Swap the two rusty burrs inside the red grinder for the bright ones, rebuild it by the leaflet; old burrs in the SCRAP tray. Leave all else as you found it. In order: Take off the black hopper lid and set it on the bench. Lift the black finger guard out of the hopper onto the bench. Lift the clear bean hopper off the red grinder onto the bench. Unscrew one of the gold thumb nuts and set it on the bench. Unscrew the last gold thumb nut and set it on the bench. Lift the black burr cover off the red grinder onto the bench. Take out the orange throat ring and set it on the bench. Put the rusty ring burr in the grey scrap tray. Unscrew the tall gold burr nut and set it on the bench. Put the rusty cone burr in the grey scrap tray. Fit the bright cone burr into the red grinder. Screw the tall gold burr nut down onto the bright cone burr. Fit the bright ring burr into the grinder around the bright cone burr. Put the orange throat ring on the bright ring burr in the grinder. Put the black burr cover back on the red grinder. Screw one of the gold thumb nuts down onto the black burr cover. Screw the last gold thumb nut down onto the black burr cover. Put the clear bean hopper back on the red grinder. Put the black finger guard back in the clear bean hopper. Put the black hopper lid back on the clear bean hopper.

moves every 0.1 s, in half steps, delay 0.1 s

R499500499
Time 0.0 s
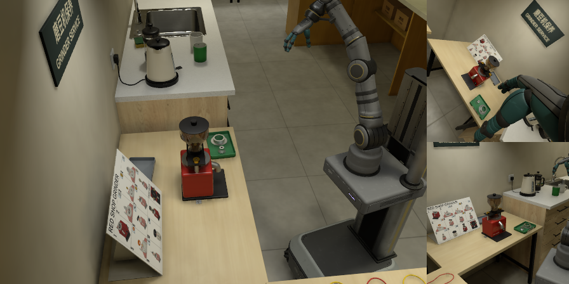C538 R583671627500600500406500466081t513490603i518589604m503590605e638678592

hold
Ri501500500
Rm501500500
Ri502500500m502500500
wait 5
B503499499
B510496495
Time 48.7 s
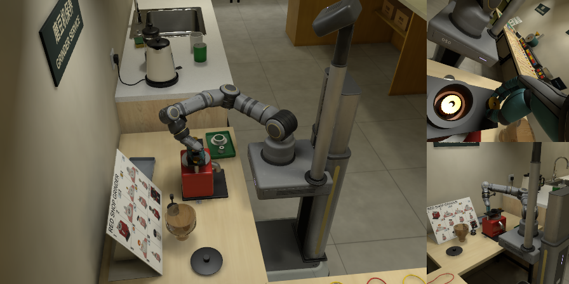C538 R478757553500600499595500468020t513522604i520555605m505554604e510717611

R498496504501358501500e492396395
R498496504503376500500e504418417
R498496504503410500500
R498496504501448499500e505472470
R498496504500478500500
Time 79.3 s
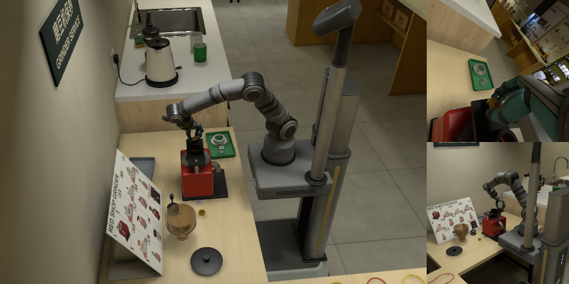C538 R475756587500600499552501585020t513523604i520555605m505555604e537675564

R497498503500348500500
R497498503500348500500
R497500503501348501500
R497500503501348501500
R499500501500352500500
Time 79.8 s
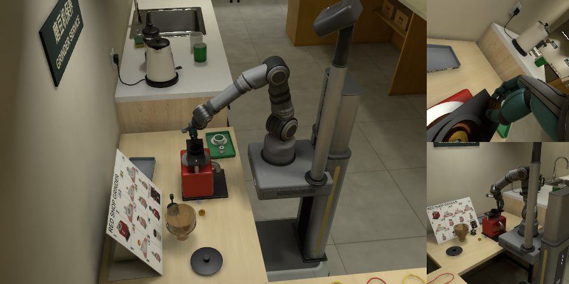C538 R475756587501600500449501586020t513522604i520555605m505555604e559668579

R499498501500360500500
R497498503500372500500e548510575
R497496503500382503500
R496494504500382503500
R496496504501372501500e503596718
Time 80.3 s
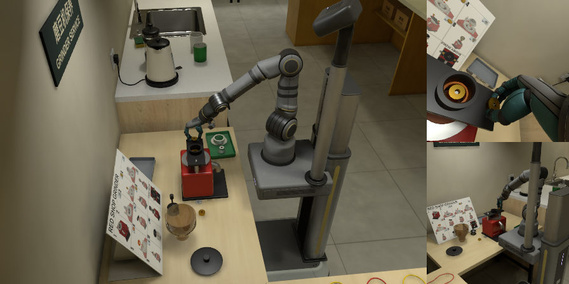C538 R475756587501600500400501508020t513522604i520555605m505555604e569671597

R496500501500360500500t500521493i499489497m500492497
R496502501500352500500
R497502500500348497500
R499502501501346499500
R499502501501346499500e378602537
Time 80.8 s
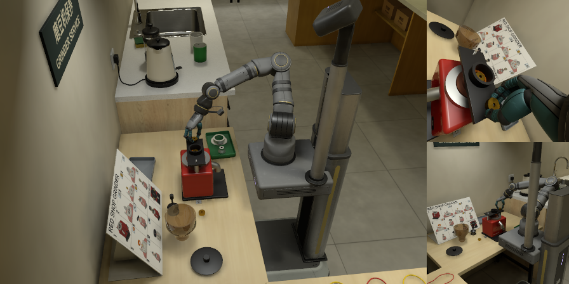C538 R475756587500600501439501421020t513522604i521554605m505555604e559702636

R499500501500346500500e370556495
R499500501500346500500e368526467
R499500501500346500500e373504446
R499500501501346499500e381486428
R499498501501346499500e395474417
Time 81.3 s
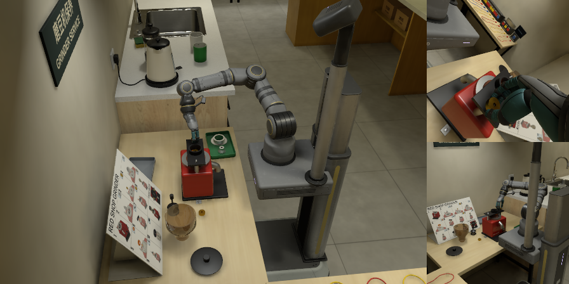C538 R475756587499600500542500409020t513522604i521554605m505555604e534709631

R499498501501346499500e413466412
R500498503501346499500e434472420
R500498503503358500500e454468430
R498498504503376500500e474470445
R497496503503410500500
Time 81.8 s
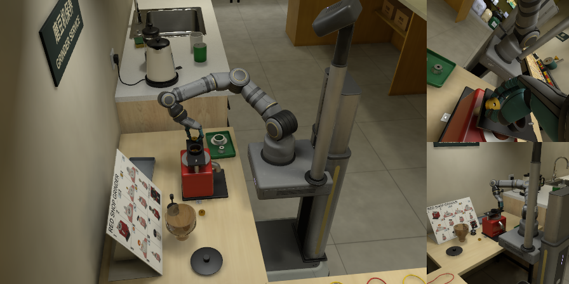C538 R475756587499600499600501493020t513522604i521555605m505555604e520703615

R499498501501446499500
hold
hold
R500498503501500501500
hold
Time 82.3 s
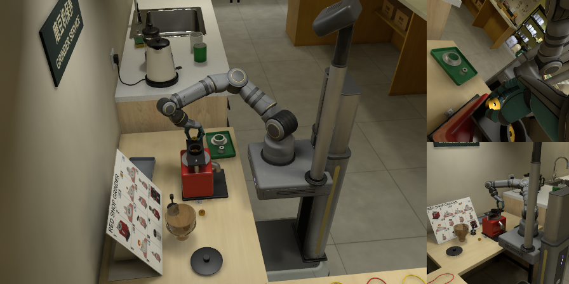C538 R475756587500600499597500525020t513522604i521555605m505555604e519701613

hold
R499496501501504501500t500517495i498492498m500495499
R499494501501514501500t500506499i499497500m500498500
R499488501501552501500t500499500i500501500m500501500e508492506
R500484503501598501500t500499500e522488518
R500478503501634501500t500498500i500501500m500501500e537482528
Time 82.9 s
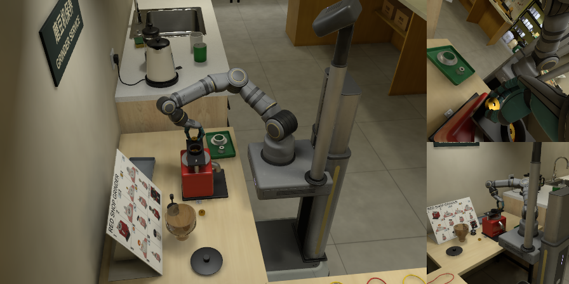C538 R475755587500600500600500503024t513521605i521557606m505557605e520700614

R500478503500648500500t500498500i500502500m500502500e555476539
R497482503500650500500t500496500i500505500m500505500e572468542
R499488501500652500500e588456539
R499492501500652500500t500498500i499503500e604446529
R499494501499652501500e617434511
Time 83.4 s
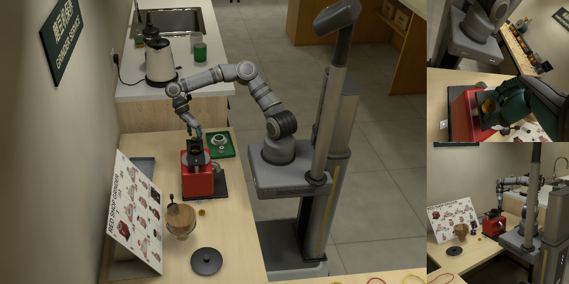C538 R475753587500600501551501414033t513517605i521561606m505561605e535693621

R500496503499652501500
R500498503499652501500
R499498501497652500500e615414423
R499496501499650501500
R499500501500650500500e588424369
